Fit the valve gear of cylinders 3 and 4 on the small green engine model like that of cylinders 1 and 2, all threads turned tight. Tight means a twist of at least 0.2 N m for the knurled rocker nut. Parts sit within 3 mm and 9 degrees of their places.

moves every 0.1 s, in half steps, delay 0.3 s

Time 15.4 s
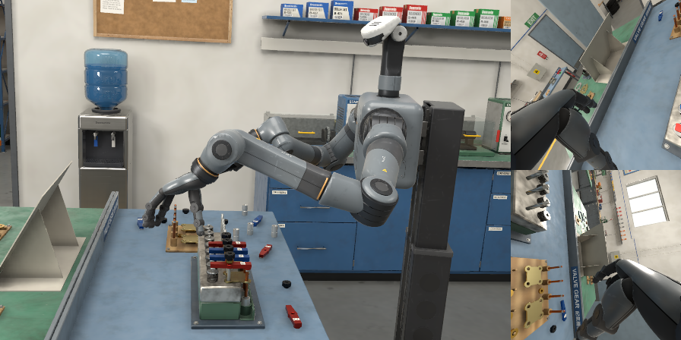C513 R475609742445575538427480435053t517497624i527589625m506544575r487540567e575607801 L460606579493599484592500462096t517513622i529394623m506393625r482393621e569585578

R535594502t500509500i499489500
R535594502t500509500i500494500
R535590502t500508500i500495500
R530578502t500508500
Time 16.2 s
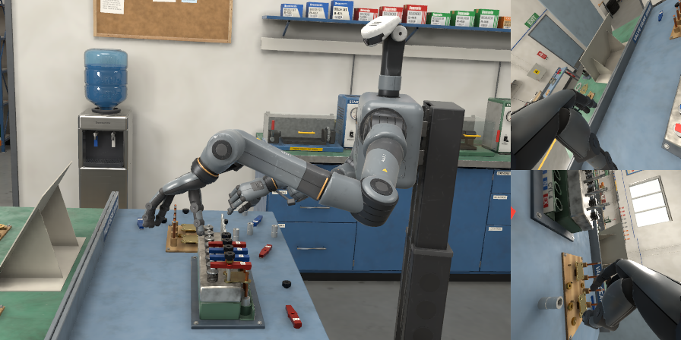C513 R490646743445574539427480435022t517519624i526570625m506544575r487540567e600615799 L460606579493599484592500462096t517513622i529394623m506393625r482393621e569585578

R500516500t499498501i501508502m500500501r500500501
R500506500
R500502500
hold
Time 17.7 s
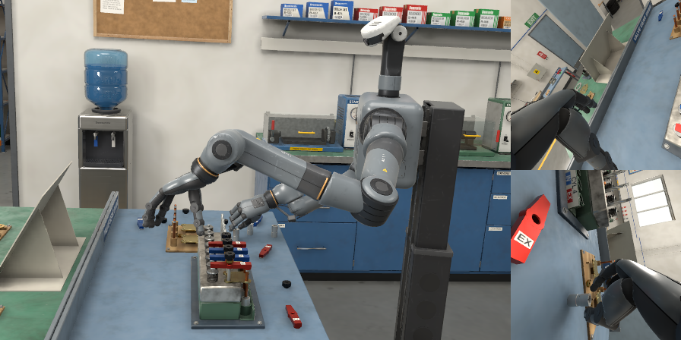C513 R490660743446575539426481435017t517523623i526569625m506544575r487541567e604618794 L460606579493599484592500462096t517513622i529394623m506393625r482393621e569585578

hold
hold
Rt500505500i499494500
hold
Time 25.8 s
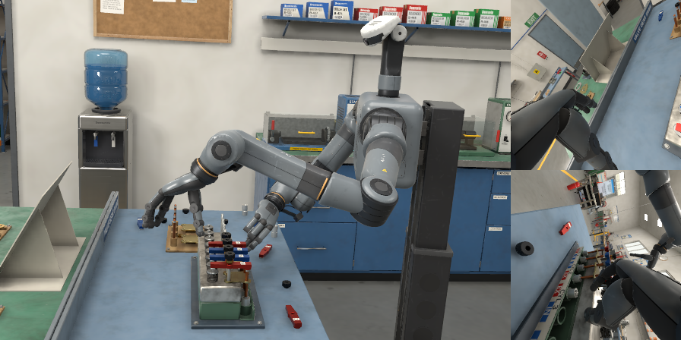C513 R501644661437576484499478402017t517523623i526570625m506544575r487540567e563617775 L459606579494599485592500462096t517513622i529394623m506393625r482393621e569585578

R498506602502534501500
R500506603502534501500
R501504601502534501500
R501504601502534501500
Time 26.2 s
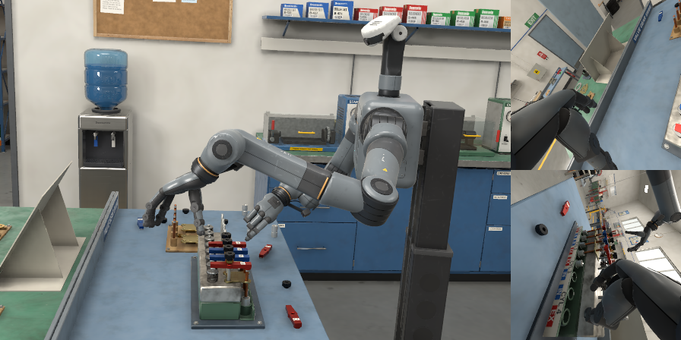C513 R501644684435576500475479406017t517523623i526570625m506544575r487540567e579620785 L460606579493599484592500462096t517513622i529394623m506393625r482393621e569585578

R499506600502534501500
R499506600502534501500
R498504602502534501500e551488519
R498504602502534501500
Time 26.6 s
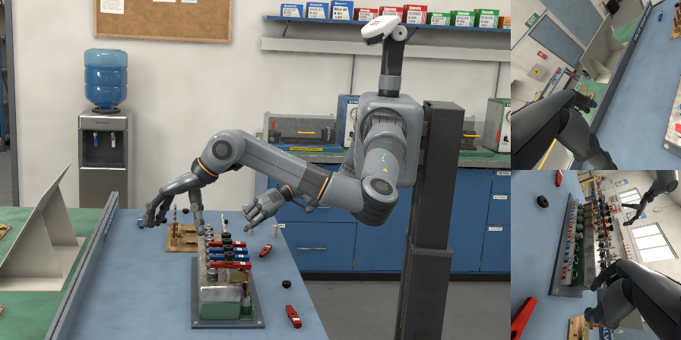C513 R502645707437576517452479415017t517523623i526570625m506544575r487540567e595620791 L460606579493599484592500462096t517513622i529394623m506393625r482393621e569585578

R498504602502532501500
R499504600502532501500
R497504599504534502500
R497504595504532502500
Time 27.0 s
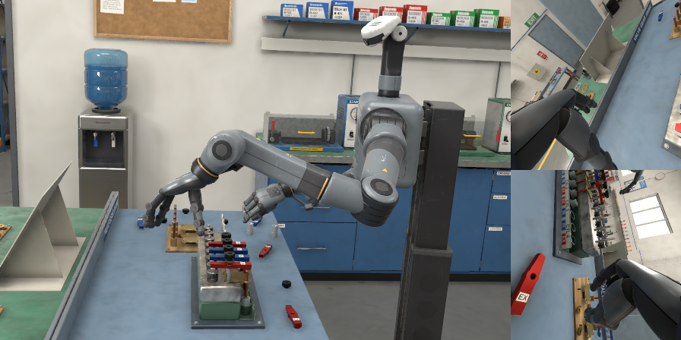C513 R502646730443575533432480429017t517523623i526570625m506544575r487540567e607617795 L460606579493599484592500462096t517513622i529394623m506393625r482393621e569585578

R497510581502528501500e520490505
R499518564500522500500e514494503
R500530536501512498500
R501536512
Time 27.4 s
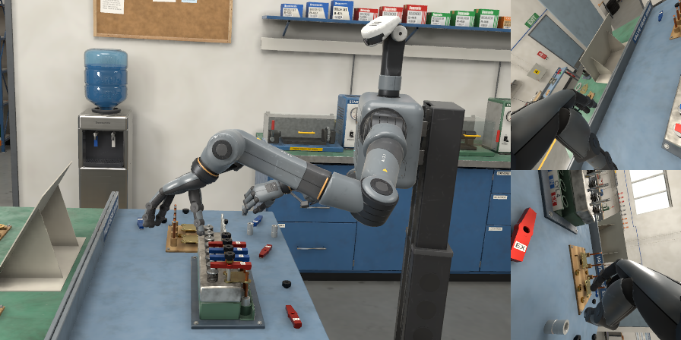C513 R502646752452575546417480447017t517523623i526570625m506544575r487540567e615615796 L460606579493599484592500462096t517513622i529394623m506393625r482393621e569585578

R500530500
R501518498
R501510498
hold
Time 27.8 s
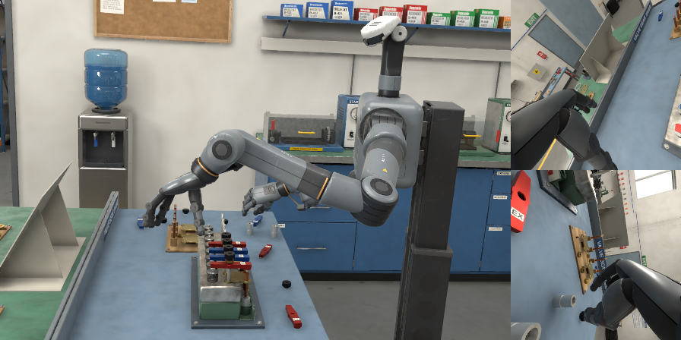C513 R502652761458575551412480456017t517523623i526570625m506544575r487540567e618614796 L460606579493599484592500462096t517513622i529394623m506393625r482393621e569585578

hold
hold
R499508502
R501518503
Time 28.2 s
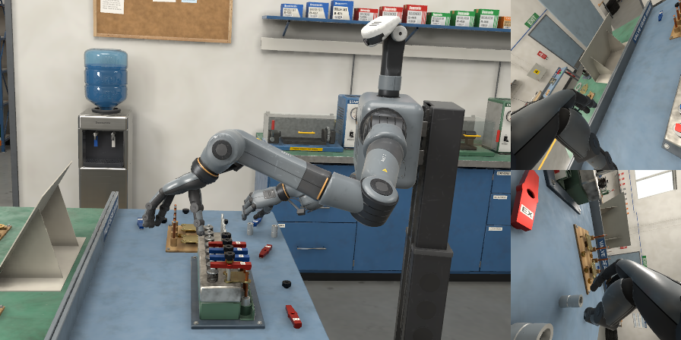C513 R502655760457575551412480456017t517523623i526570625m506544575r487540567e618615795 L460606579493599484592500462096t517513622i529394623m506393625r482393621e569585578

R501528503
R502532501
R500526500499500502500
R500518500
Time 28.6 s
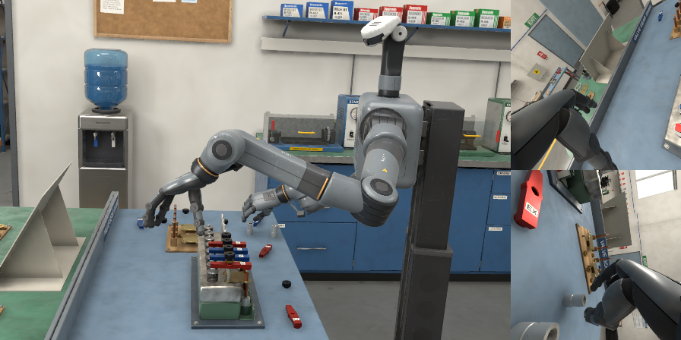C513 R502658761458575551412481456017t517523623i526570625m506544575r487540567e618615795 L460606579493599484592500462096t517513622i529394623m506393625r482393621e569585578

hold
hold
hold
hold
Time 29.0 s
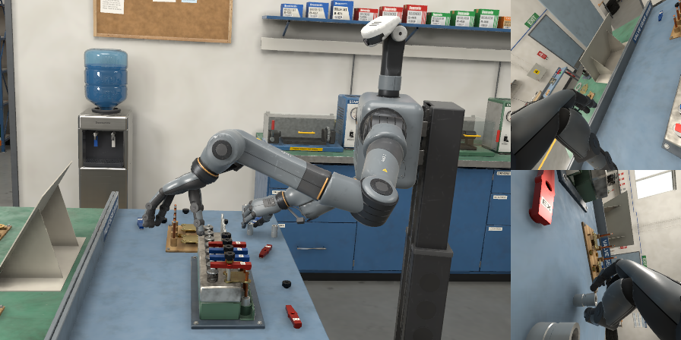C513 R502663761457574551413480456017t517523623i526570625m506544575r487540567e619616793 L460606579493599484592500462096t517513622i529394623m506393625r482393621e569585578

R500500500t500501500i500495499
Rt500504500i499493499
hold
Rt500504500i500496500
Rt500504500i500497500
Ri500496500
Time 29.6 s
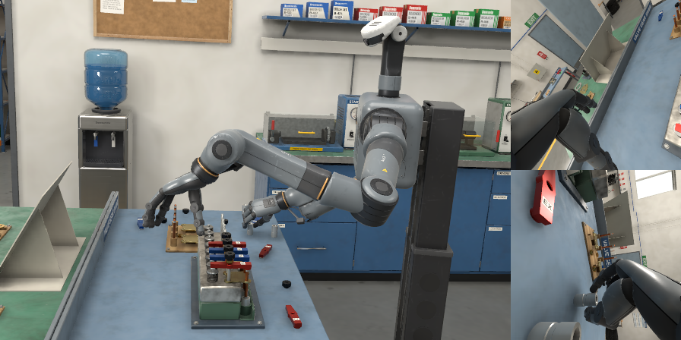C513 R502663761457574551413480456013t517525623i525565625m506544575r487540567e619616793 L460606579493599484592500462096t517513622i529394623m506393625r482393621e569585578

Rt500499500i500499500
Rt501503499i500497499r500500499
Rt501508498i500494498m500500497r500500497
Rt501510497i499492497
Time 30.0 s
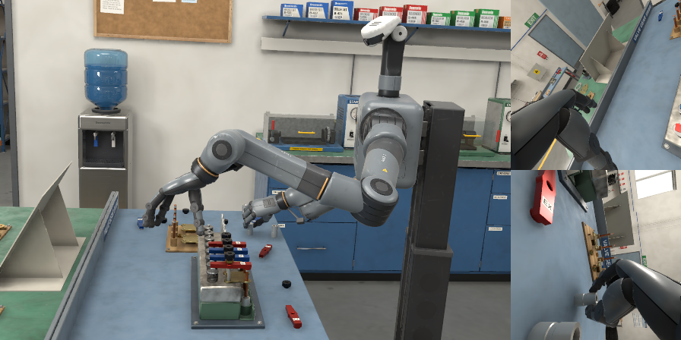C513 R502663761457574551413480456009t517528624i525562625m506544575r487540567e619616793 L460606579493599484592500462096t517513622i529394623m506393625r482393621e569585578

R500498500t501509498m500500497r500500497
R500490500t501509498i499491497m500500497r500500497
R500478500m500500497r500500497
R500462500m500500497r500500497
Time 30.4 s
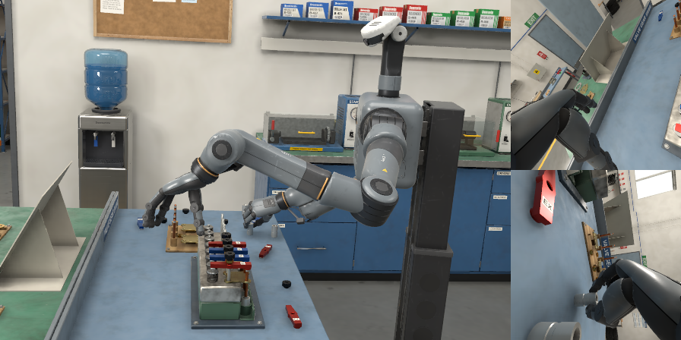C513 R502663761457575551413480456007t516529623i525561624m506544572r487540564e619616793 L460606579493599484592500462096t517513622i529394623m506393625r482393621e569585578

R501450494
R500454469500490500500t502509498m500500497r500500497e486492515
R500464437500478500500
R499476417500470500500
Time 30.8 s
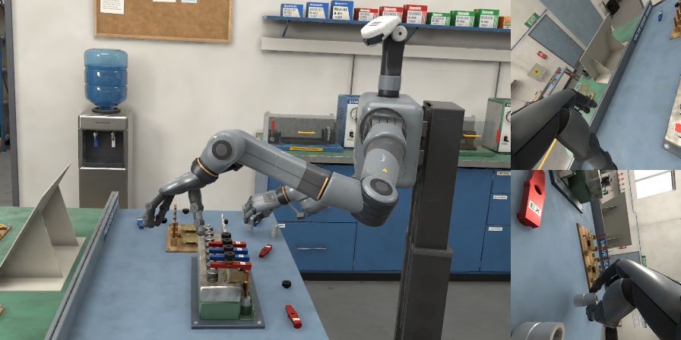C513 R502657761457574551413480456007t516529623i525561624m506544569r487541560e619615794 L460606579493599484592500462096t517513622i529394623m506393625r482393621e569585578

R500484406500466500500m500500497r500501498
R500486402500464500500
R500488402500464500500
R499488403500464500500m500501499r500502499
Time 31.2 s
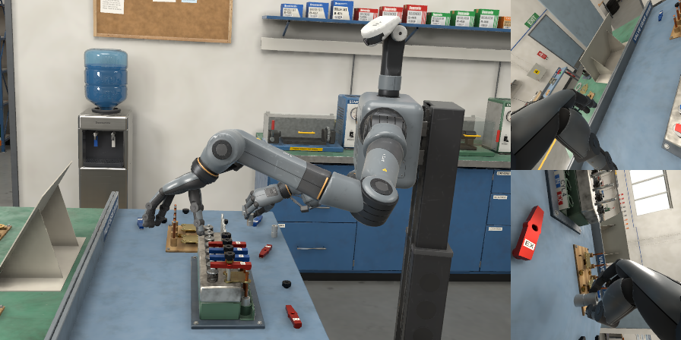C513 R502650746449574543421480442007t516529623i525561624m506544566r487541558e615615796 L460606579493599484592500462096t517513622i529394623m506393625r482393621e569585578

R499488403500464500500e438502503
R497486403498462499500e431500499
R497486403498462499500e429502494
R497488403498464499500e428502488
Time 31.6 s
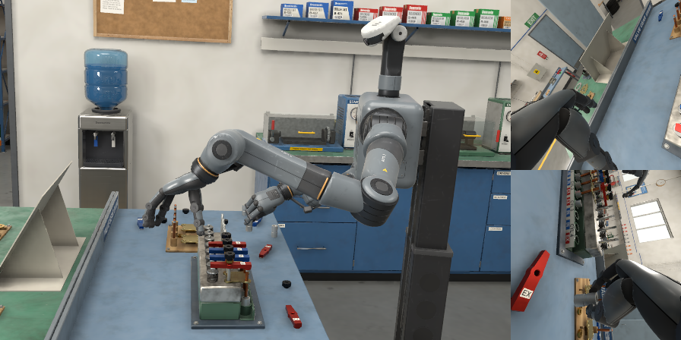C513 R501647724439574528440480423007t516529623i525561624m506544563r486542556e605617795 L460606579493599484592500462096t517513622i529394623m506393625r482393621e569585578

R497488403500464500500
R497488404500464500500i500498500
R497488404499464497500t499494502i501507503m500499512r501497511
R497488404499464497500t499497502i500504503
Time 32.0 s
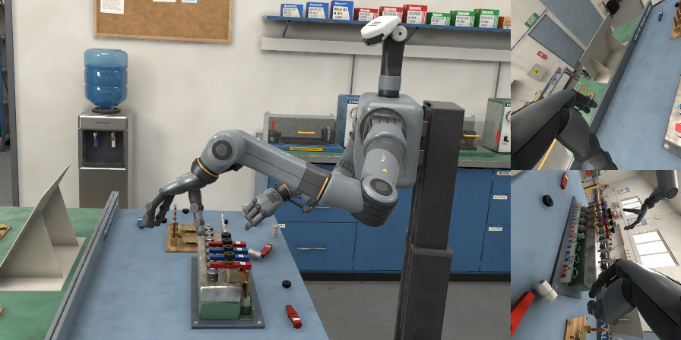C513 R500644702434574511463480409000t518536621i524553622m506545563r486543556e590618794 L460606579493599484592500462096t517513622i529394623m506393625r482393621e569585578

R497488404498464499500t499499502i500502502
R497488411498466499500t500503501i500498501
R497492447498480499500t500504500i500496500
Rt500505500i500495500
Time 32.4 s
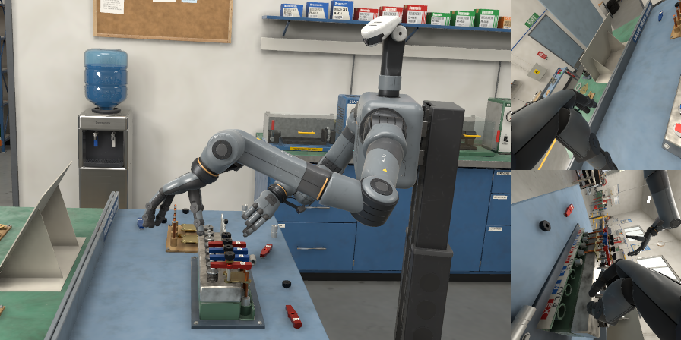C513 R499642680434574493489481402000t517534623i524557625m506543574r487540565e572616789 L460606579493599484592500462096t517513622i529394623m506393625r482393621e569585578

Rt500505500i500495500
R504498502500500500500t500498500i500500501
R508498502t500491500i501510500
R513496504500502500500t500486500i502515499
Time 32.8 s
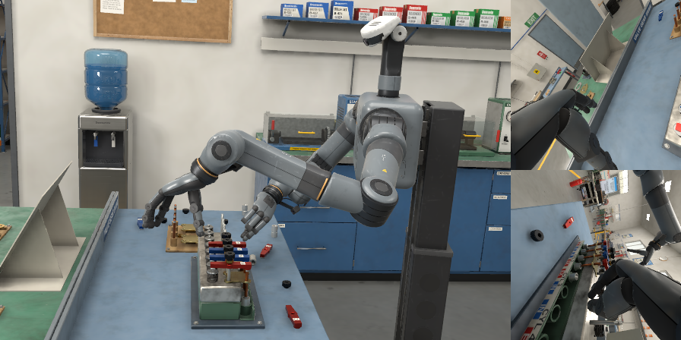C513 R499641670435574484501480402000t517538623i524553625m506544575r487540567e561612784 L460606579493599484592500462096t517513622i529394623m506393625r482393621e569585578

R513496513501502498500t500483500i502520499
R510494521501502498500t500482500i502520500
R507502530502502496500t500485500i501514500
R505514534503502495500t500491500i501508500
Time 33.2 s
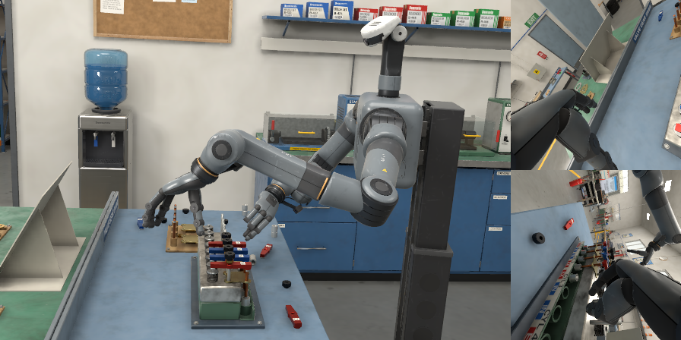C513 R501640671435575485500480402008t517529624i525563625m506544575r487540567e562613784 L460606579493599484592500462096t517513622i529394623m506393625r482393621e569585578

R504524536504502496500
R504524536504502496500
R507524535504502496500
R507524535503502495500
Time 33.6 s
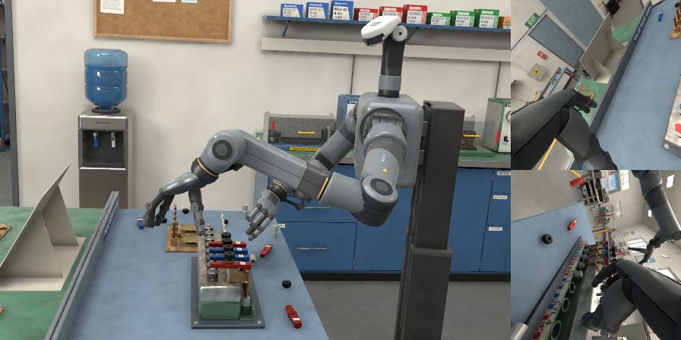C513 R502642678437577487498482402033t517513624i527580625m506544575r487540567e565611789 L460606579493599484592500462096t517513622i529394623m506393625r482393621e569585578

R506526537503504495500
R504524538504504496500
R504524536505502494500
R505524534504502493500
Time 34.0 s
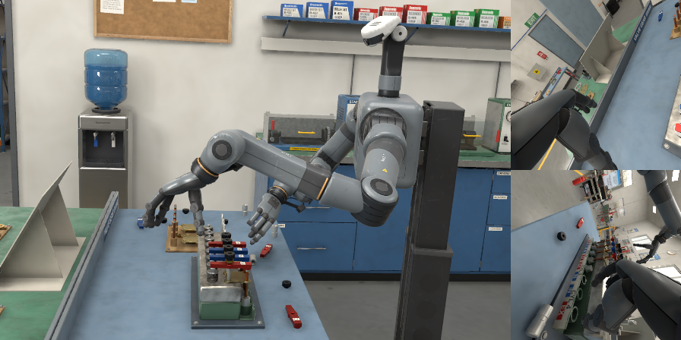C513 R504647686440579490496485401034t517512624i527581625m506544575r487540567e568610795 L460606579493599484592500462096t517513622i529394623m506393625r482393621e569585578

R504530524
R503536513
R503530504
R500518500502500501500
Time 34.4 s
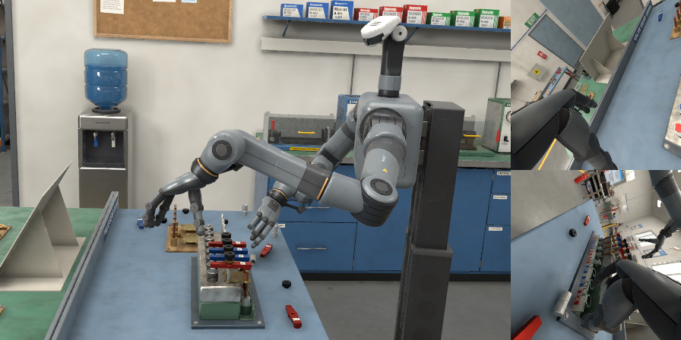C513 R505653693443582494494488401034t517512624i527581625m506544575r487540567e571607799 L460606579493599484592500462096t517513622i529394623m506393625r482393621e569585578

R498508499
R500506500
hold
hold
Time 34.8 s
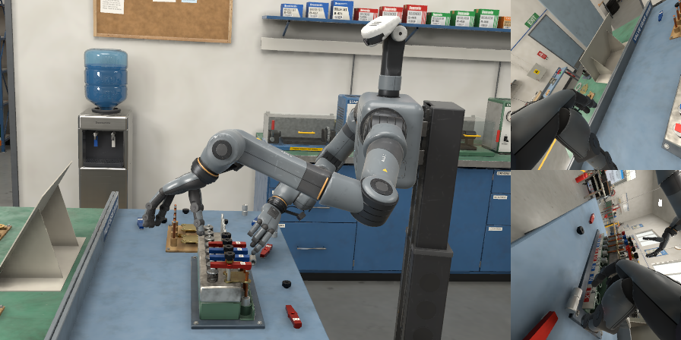C513 R505658694443582494494488401034t517512624i527581625m506544575r487540567e574609799 L460606579493599484592500462096t517513622i529394623m506393625r482393621e569585578

hold
R500506500
R502514501
R503522499500502500500
R503528499
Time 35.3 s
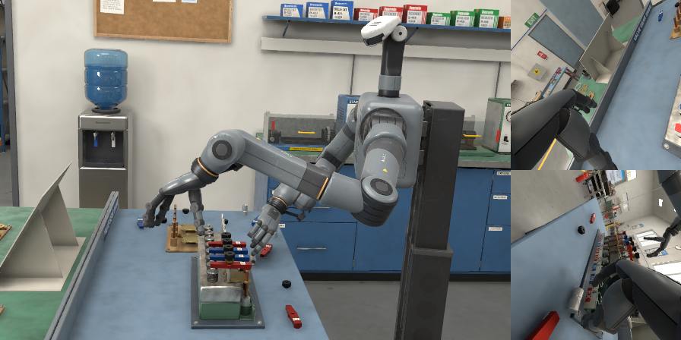C513 R505659694443582494494488401034t517512624i527581625m506544575r487540567e574609799 L460606579493599484592500462096t517513622i529394623m506393625r482393621e569585578

R503528499
R502526501
R500520500
R500512500
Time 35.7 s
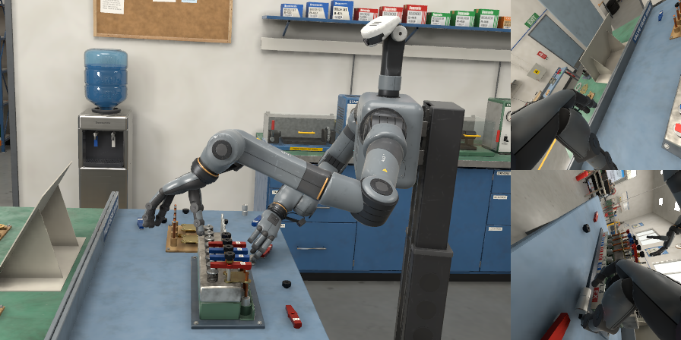C513 R506664694443582495493488401034t517512624i527581625m506544575r487540567e576611797 L460606579493599484592500462096t517513622i529394623m506393625r482393621e569585578

R500504500
hold
hold
Rt501504500i500497500
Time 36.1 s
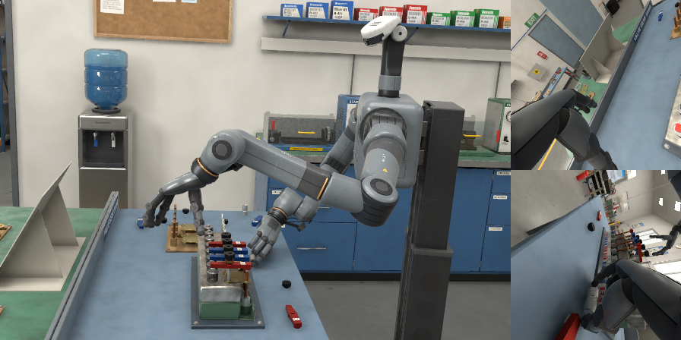C513 R506668694443582495493488401034t516512624i527581625m506544575r487540567e577613795 L460606579493599484592500462096t517513622i529394623m506393625r482393621e569585578

Rt501506500i500495500
hold
Rt501505500i500495500
Rt501504500i500495500
Rt501504500i500495500
Rt501504500i500495500
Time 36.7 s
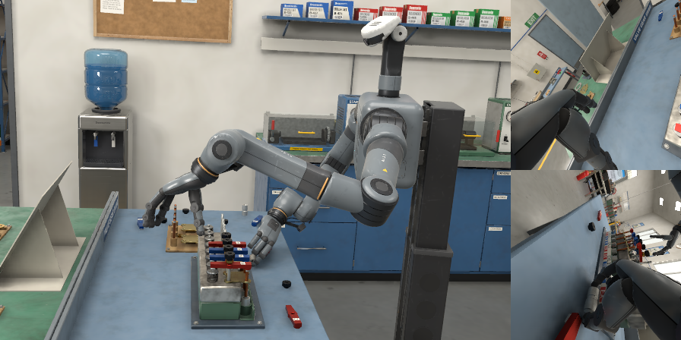C513 R506668694443582495493489401028t516516624i526577625m506544575r487540567e577613796 L460606579493599484592500462096t517513622i529394623m506393625r482393621e569585578

Rt501500500i500495500
Rt501501500i500498500
Rt501506499i500495499m500500498r500500499
R500500500t501508499i499494498m500500497r500500497
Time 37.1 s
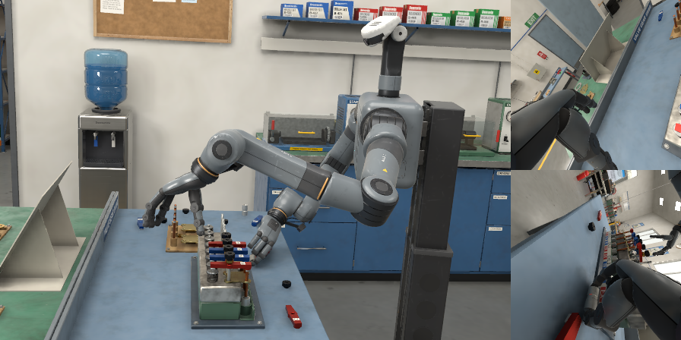C513 R506668694443582495493489401023t516518624i526571625m506544575r487540567e577613796 L460606579493599484592500462096t517513622i529394623m506393625r482393621e569585578

R502490501t501505499i500497499
R502478501m500500497r500500497
R500464500m500500497r500500497
R501456503500502500500m500500497
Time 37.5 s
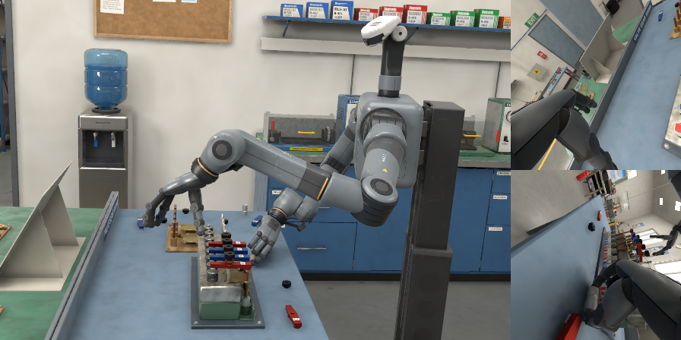C513 R506668694443582495493489401021t516519623i526569625m506544573r487540565e577613796 L460606579493599484592500462096t517513622i529394623m506393625r482393621e569585578

R499462511500512500500t501505499i500496499m500500497r500501498
R496476521500524500500t501506499i500495499m500500497r500501498
R496490530500532500500t500507500i499494499m500500497r500501498
R494500535500536500500t500508499i499493498m500500497r500501497
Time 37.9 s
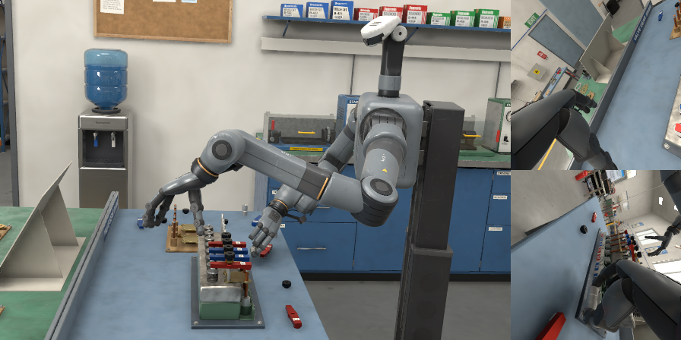C513 R506660695443582496491488401021t516519623i526570625m506544570r487540562e576611798 L460606579493599484592500462096t517513622i529394623m506393625r482393621e569585578

R493502537500536500500t500509499i499492498
R491504536500538500500m500501498r500501498
R491504536500538500500t502509499m500501498r500501498
R491504536502538501500
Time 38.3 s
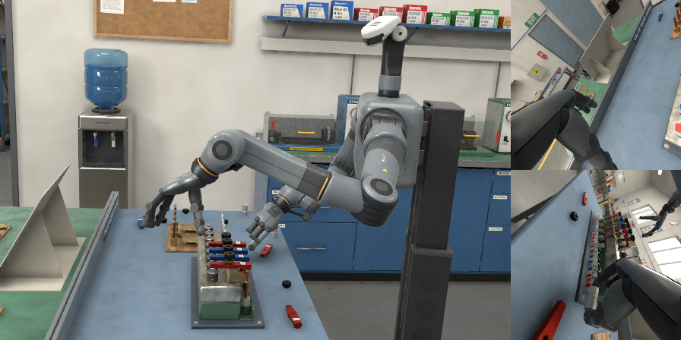C513 R505658702444582509468488406020t516520623i526569624m506544566r487542559e585616795 L460606579493599484592500462096t517513622i529394623m506393625r482393621e569585578

R492504534502538501500
R492504534499538502500e526516471
R491504536500536500500e521514472
R490502538502536501500e518514469
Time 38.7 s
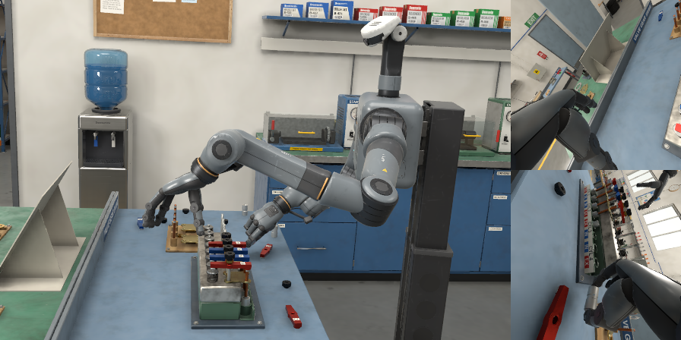C513 R503659710449582525442489419021t516520624i526569624m506545564r486543557e595621789 L460606579493599484592500462096t517513622i529394623m506393625r482393621e569585578

R491502536502536501500e514514467
R489504535500538500500e510514467
R489504535500538500500
R489504535502536501500
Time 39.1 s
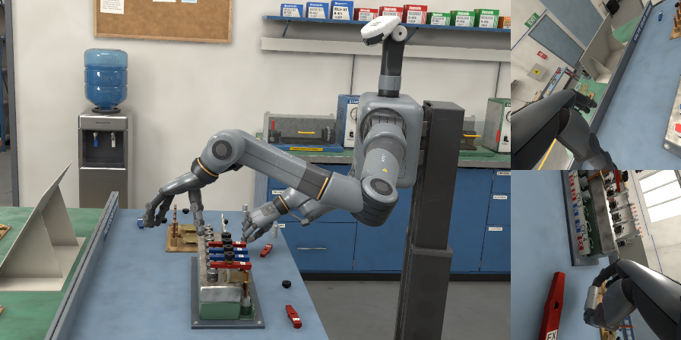C513 R501660719458582538422488438021t516520624i526569624m506545564r486543556e600624782 L460606579493599484592500462096t517513622i529394623m506393625r482393621e569585578

R493512528502528501500
R495520520500518500500
R498522508500508500500
R501522503
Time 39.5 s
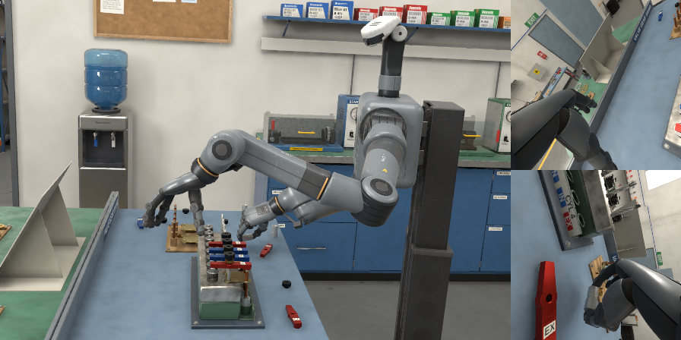C513 R499661727469582548408488462021t516520624i526569624m506545564r486543556e601627775 L460606579493599484592500462096t517513622i529394623m506393625r482393621e569585578

R500518500
R500514500
hold
R501502498
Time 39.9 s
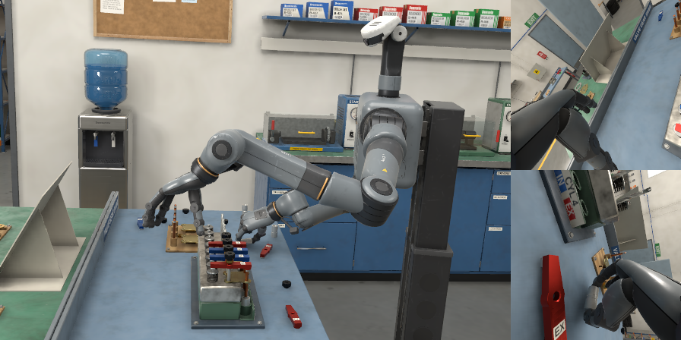C513 R499666729473582550406488467021t516520624i526569624m506545564r486543556e601628773 L460606579493599484592500462096t517513622i529394623m506393625r482393621e569585578

hold
hold
hold
Rt501505499i500496499
R499500502t500499500i500499500
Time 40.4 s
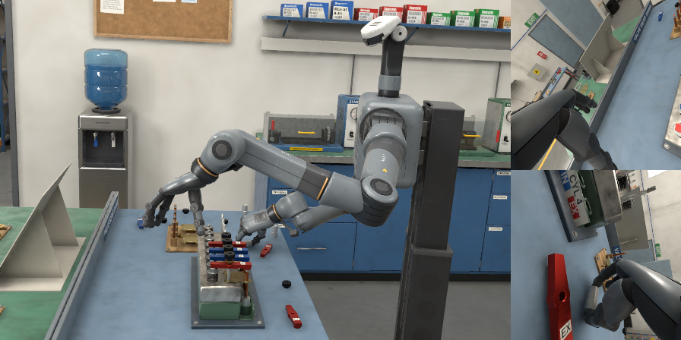C513 R499668729472582550406488467021t516520624i526569624m506545564r486543556e601628773 L460606579493599484592500462096t517513622i529394623m506393625r482393621e569585578

Ri500501500
Rt500498500i500502500
Rt500498500i500502500
Rt500497500i500503500
Rt501494500i501508500m500499504r500499504
Rt501495500m500500506r500499505
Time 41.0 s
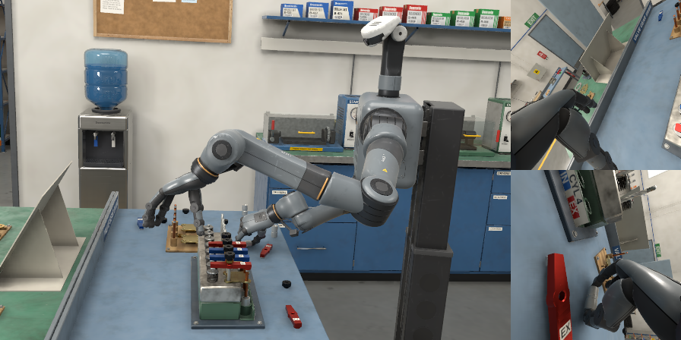C513 R499668729472582550406488467023t516518624i526571625m506545564r486543556e601628773 L460606579493599484592500462096t517513622i529394623m506393625r482393621e569585578

Rm500500506r500499505
Rt501497500m500500506r500499505
Rm500500505r500499505
Rm500499504r500499504
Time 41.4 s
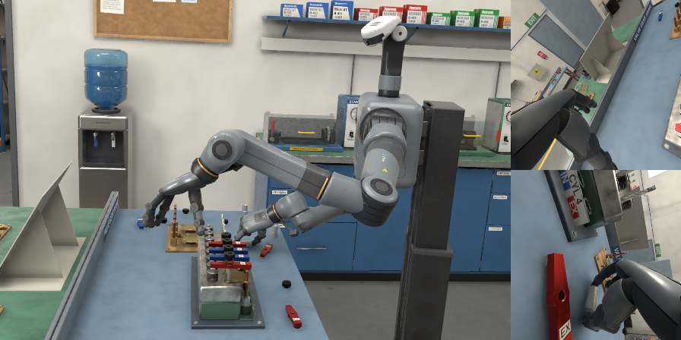C513 R499668729472582550406488467030t516514624i526578625m506544567r487542560e601628773 L460606579493599484592500462096t517513622i529394623m506393625r482393621e569585578

R502496501
R502486501t502499500m500500501
R500472500t501500500
R496460498499498497500t500501500
